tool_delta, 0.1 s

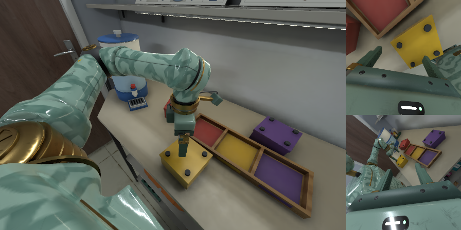R 394 97 -113, -49 36 80, 82 51 27, 62. L 28 316 240, 0 100 0, -2 0 -100, 110. Base. Head 42 43. Camera 414, 0 68 73, 100 0 0

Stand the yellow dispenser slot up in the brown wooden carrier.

R533477521518507495500 L497503501499500519501 B500500500 E499500
